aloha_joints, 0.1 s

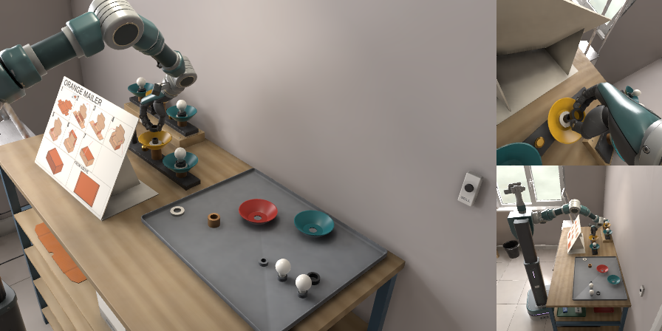R joints 42 123 -108 73 9 57 65, 94 -678 139, 0 1 -100, 98 20 0, 22, tips 15 29 124, 24 65 125, 6 67 125, -10 43 57, -22 42 52. Torso joints 789. Base. Camera -927 173 787, 51 -68 -52, -79 -62 3
[0.737, 2.148, -1.877, 1.280, 0.160, 1.002, 1.143, 0.23, 0.015, 0.029, 0.124, 0.024, 0.065, 0.125, 0.006, 0.067, 0.125, -0.010, 0.043, 0.057, -0.022, 0.042, 0.052, 0.789, 0.000, 0.000, 0.000]

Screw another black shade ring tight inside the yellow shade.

[0.737, 2.149, -1.876, 1.280, 0.160, 1.002, 1.144, 0.09, 0.015, 0.034, 0.123, 0.023, 0.063, 0.125, 0.006, 0.063, 0.124, -0.010, 0.043, 0.056, -0.022, 0.042, 0.051, 0.789, 0.000, 0.000, 0.000]
